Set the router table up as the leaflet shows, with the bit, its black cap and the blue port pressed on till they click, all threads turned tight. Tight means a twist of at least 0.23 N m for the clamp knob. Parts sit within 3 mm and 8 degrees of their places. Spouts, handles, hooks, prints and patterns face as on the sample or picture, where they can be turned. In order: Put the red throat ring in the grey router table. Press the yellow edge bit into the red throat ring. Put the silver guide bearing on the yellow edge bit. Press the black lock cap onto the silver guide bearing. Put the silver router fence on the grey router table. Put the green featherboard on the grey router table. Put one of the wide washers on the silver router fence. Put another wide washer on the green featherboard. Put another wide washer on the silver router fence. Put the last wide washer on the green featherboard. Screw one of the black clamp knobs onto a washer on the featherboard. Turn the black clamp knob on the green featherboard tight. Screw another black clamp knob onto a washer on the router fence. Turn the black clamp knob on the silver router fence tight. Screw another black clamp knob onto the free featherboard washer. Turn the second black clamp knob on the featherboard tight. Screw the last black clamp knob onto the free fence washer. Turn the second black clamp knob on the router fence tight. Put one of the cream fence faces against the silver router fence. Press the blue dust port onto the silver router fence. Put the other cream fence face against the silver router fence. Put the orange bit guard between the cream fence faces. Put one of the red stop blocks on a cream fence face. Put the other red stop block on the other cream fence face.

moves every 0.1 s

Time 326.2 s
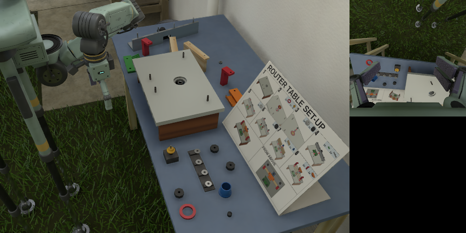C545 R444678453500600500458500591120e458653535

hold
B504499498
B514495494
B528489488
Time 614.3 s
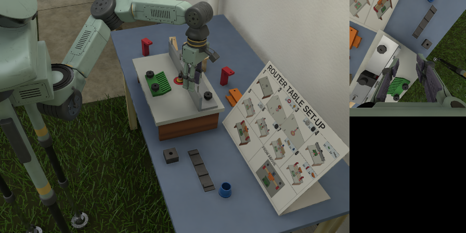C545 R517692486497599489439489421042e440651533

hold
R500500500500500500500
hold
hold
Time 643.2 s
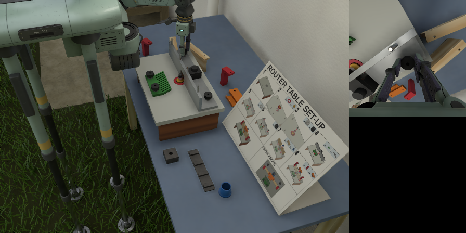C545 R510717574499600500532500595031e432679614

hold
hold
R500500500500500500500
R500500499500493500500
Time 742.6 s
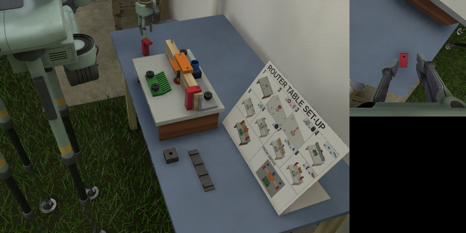C545 R466718615499600499428499431043e382670587

R491516524501506500500
R494515516501504500500
R496513510501503500500
R498509505
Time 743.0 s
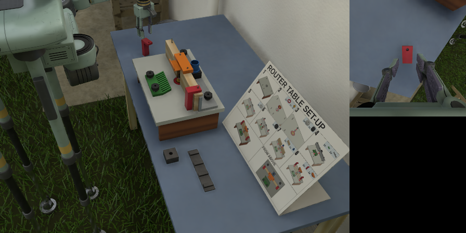C545 R464723622500600500424500435043e381674587

R499505502
R500502501500500500500
R500501500
hold
hold
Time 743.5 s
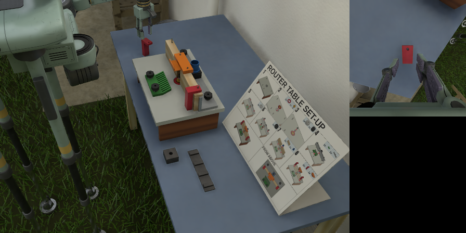C545 R463725622500600500424500435043e381675587

hold
R501504499
R502509498
R503514498
R502516499500501499500
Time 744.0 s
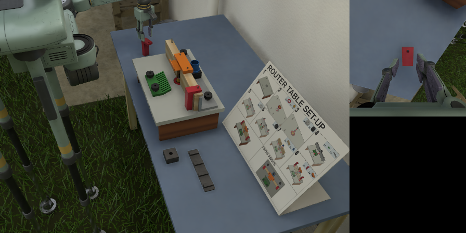C545 R464727622500600500424500435043e381677588

R501514499
R499511500
R500507500
hold
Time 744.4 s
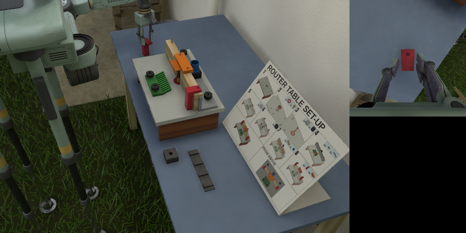C545 R464733621500600500423500436043e380679588

R500501500
R500500500500500500481
hold
hold
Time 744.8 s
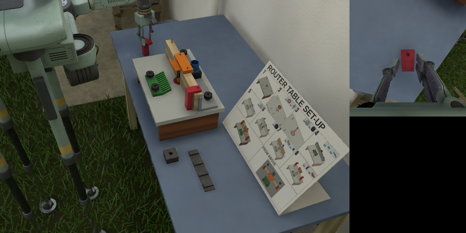C545 R464733621500600500423500436038e380679588

hold
hold
hold
hold
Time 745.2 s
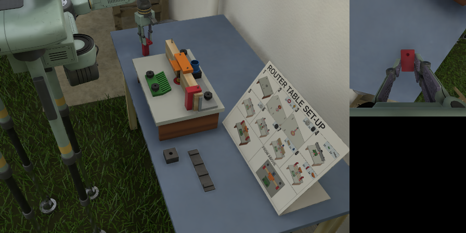C545 R464733621500600500423500436030e380679588

R500500500500500500490
hold
hold
hold
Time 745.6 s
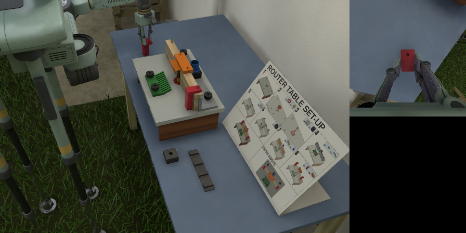C545 R464733621500600500423500436030e380679588

hold
R500495500
R501488498500498500500
R503478492500495500500
R506472486500491500500
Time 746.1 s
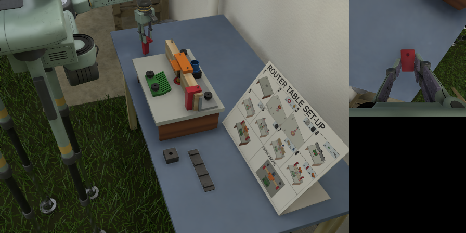C545 R465730621500600500425500434030e381677587

R509470479500486500500
R511472474499483500500
R513473471499481500500
R513474470499480500500
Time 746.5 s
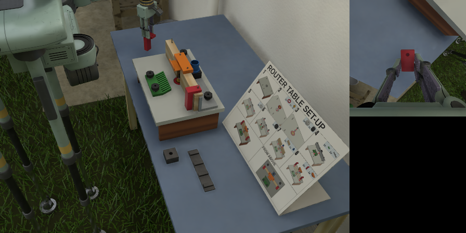C545 R469716610501600500443500418030e383668586

R512475472500481500500
R512475471500480500500
R513475470499480500500
R513476471499480500500
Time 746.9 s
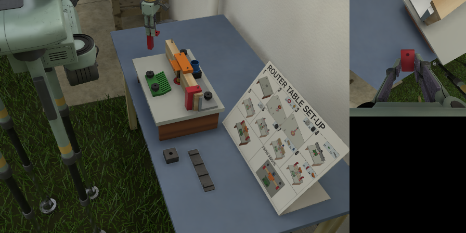C545 R475706597500600500470500405030e386659585

R512476471499481500500e512489500
R512477470500481500500e514494502
R513481471500481500500e516500505
R512483472499481500500e516498503
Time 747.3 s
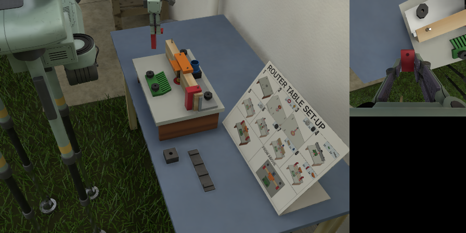C545 R480696585500600501497501400030e392656585

R511487475499482500500e515498503
R510490477500484500500e513495501
R509494480500487500500e512497501
R507497484500489500500e509497500
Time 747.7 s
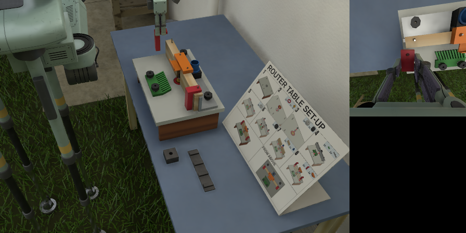C545 R484692576500600500519500402030e398654585

R505502488499491500500
R503506492499494500500
R502506495
R501504498500499500500
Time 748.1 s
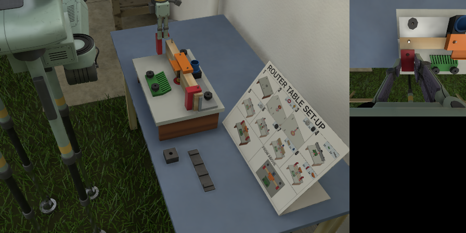C545 R486693571500600500530500405030e399653585

hold
R500501501
hold
R500500500
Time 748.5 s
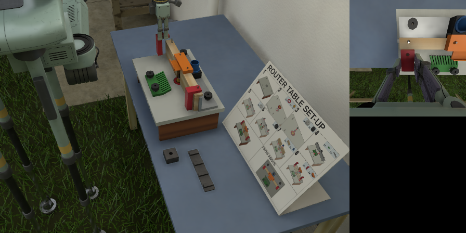C545 R486694571500600500530500405030e399654586

hold
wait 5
R503500501
R507501502
R511502502501500500500
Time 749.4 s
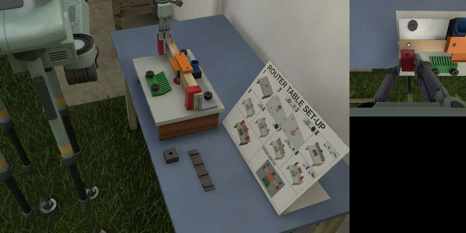C545 R488694571500600500530500405030e400653586

R512502502501501500500
R510503502
R506504501
hold
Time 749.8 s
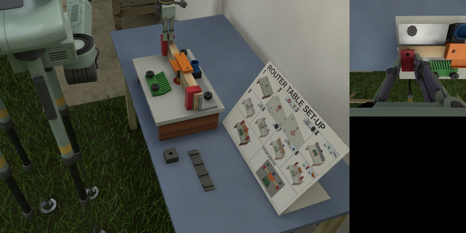C545 R491696572500600500530500404030e404653586

R500501500
hold
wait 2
R500501500
R501503500500500501500
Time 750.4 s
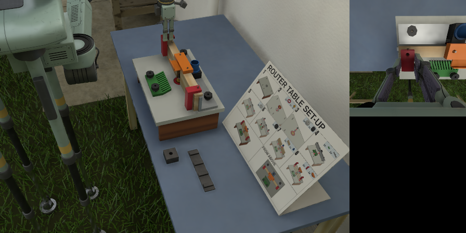C545 R491696572500600500530500404030e404654586

R501504500
R500505500
R500505500
R500505500
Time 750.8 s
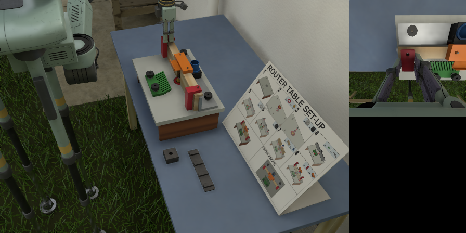C545 R492698572499600501529501404030e405654587

R500505500
R500505500
R499504500
R500504500
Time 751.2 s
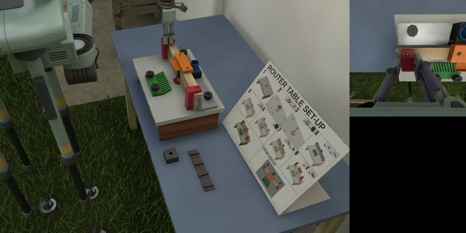C545 R492700572499600500530501404030e405655587

R500505500
R500505500
R500504500
R500503500
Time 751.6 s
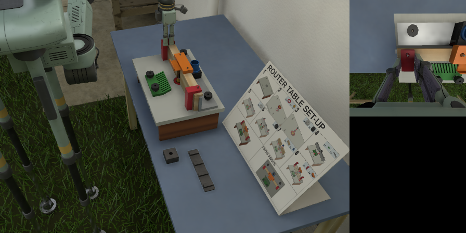C545 R492702572499600500530501404030e404656587

hold
hold
hold
R500500500500500500510
hold
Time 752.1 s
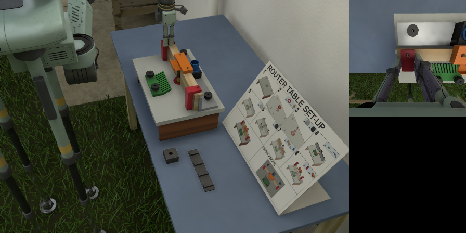C545 R492702572499600500530501404030e404656588

hold
hold
hold
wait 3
R500495500
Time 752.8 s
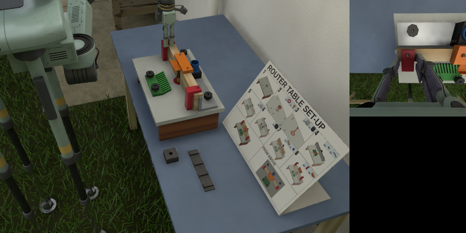C545 R492702572499600500530501404040e404656587

R499488500
R496479498
R490472497500500500540e495496498
R476474493500500500540e483500498
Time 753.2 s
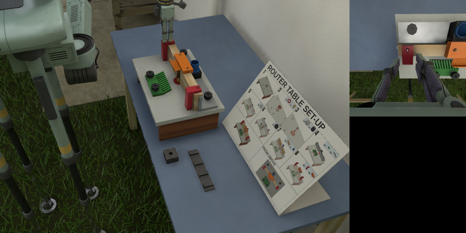C545 R490696571499600500529501404040e403654586

R463481489500500500540
R459488487500500500540
R460492487500500500540
R466495489499500501540
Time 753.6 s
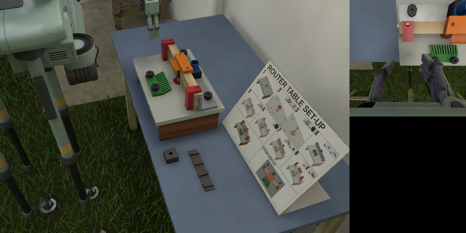C545 R474688566500600501529501404070e389654584

R472496491499500501540
R480498493499500500540
R485499495500500500533
R491499497
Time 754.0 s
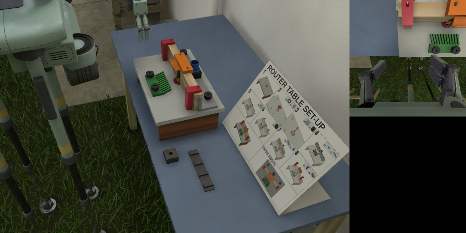C545 R464687563501600501530500404105e381656581

R495499498
hold
hold
hold
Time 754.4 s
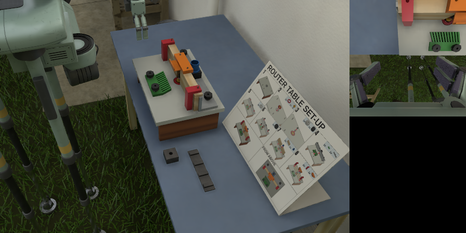C545 R463687563500600501529500404120e380656581

hold
hold
hold
hold
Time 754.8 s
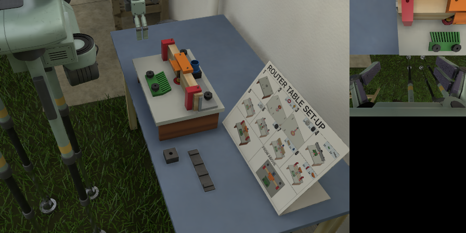C545 R463687563500600501529500404120e380656581

hold
hold
hold
hold
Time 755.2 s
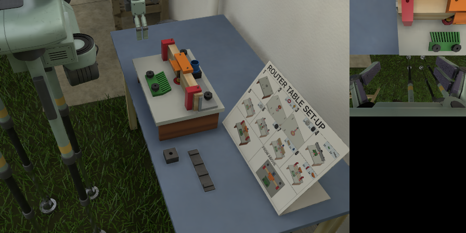C545 R463687563500600501529500404120e380656581

done
